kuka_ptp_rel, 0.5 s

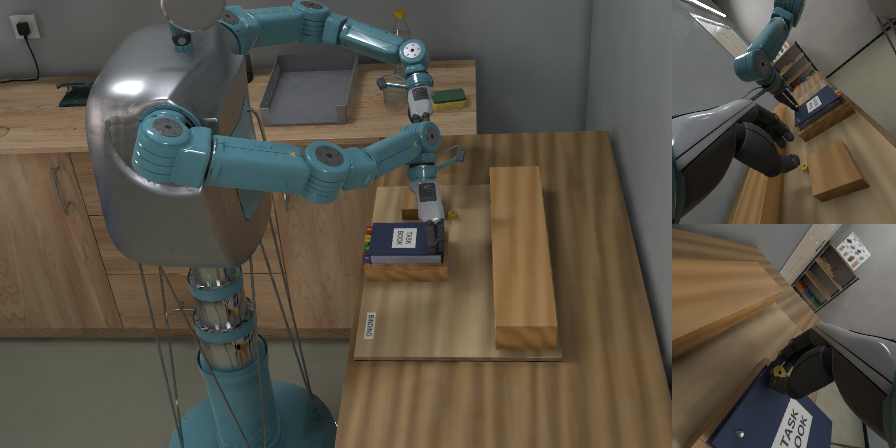R joints 70 -12 -85 44 43 -108 139, 508 -39 933, 0 0 -100, 11 -99 0, 15, tips 15 32 124, 23 61 125, 6 62 125. L joints 61 59 -72 85 132 -53 -79, 475 235 1002, 7 -33 -94, -19 92 -34, 21, tips 15 -29 124, 24 -65 126, 6 -65 125. Torso joints 401. Base. Camera 599 -1634 2138, -15 80 -58, 99 11 -10

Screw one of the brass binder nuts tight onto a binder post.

R: PTP_REL {A1 3.40, A2 17.19, A3 -10.92, A4 33.82, A5 -4.31, A6 13.53, A7 -21.36}
R: GRIP(19.3)
R: SET_thumb({thumb_x -2.2, thumb_y -16.7, thumb_z 4.2})
R: SET_index({index_x 1.1, index_y 7.5, index_z 1.9})
R: SET_middle({middle_x 0.6, middle_y 9.4, middle_z 2.7})
L: PTP_REL {A1 0.00, A2 -0.01, A3 0.02, A4 -0.08, A5 0.04, A6 -0.06, A7 -0.05}
L: GRIP(21.3)
